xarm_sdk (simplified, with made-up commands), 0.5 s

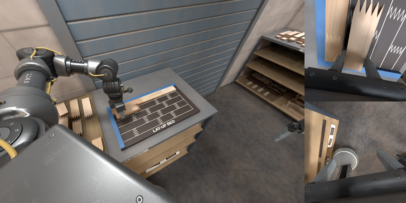R 506 -330 231, 0 0 -100, 0 -100 0, 110. L 400 401 70, 0 0 -100, -55 -83 0, 47. Base. Head 29 49. Camera 119 38 647, 58 32 -75, 48 -88 0
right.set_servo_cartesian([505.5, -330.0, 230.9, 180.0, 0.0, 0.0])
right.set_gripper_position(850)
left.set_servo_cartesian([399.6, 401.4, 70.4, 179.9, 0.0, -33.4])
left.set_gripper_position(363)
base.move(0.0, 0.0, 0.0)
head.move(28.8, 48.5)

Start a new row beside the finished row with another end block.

right.set_servo_cartesian([505.6, -330.4, 230.8, 180.0, 0.0, 0.0])
left.set_servo_cartesian([395.5, 401.4, 50.6, 179.8, -0.1, -33.4])
left.set_gripper_position(254)
base.move(-0.1, 0.0, 0.0)
